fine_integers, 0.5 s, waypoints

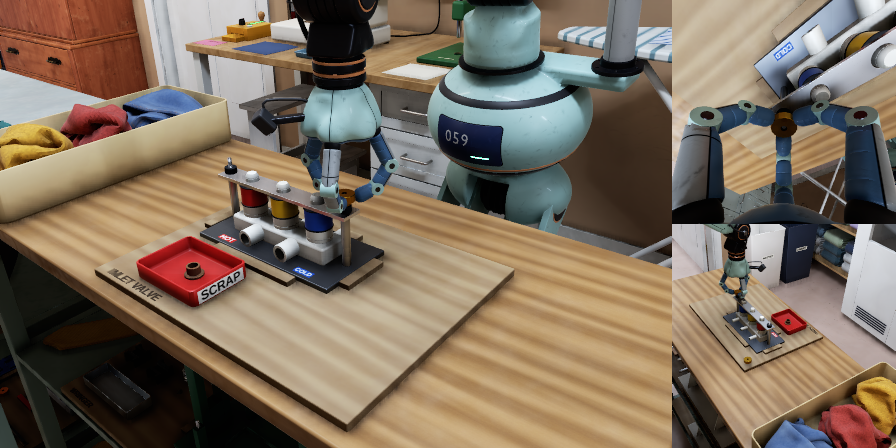R 573 140 110, 0 0 -100, -89 -45 0, 23, tips 0 -20 132, 17 9 132, -17 9 133. Base. Camera 1068 603 436, -64 -62 -46, -68 73 -4
57312,13989,11047,-26770,16430,26,2306,0,-1964,13216,1693,912,13218,-1731,947,13275,0,0,0

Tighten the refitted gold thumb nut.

57312,14002,11030,-27739,14711,28,3161,0,-2329,13190,2086,1165,13208,-2082,1154,13261,-2,0,-1
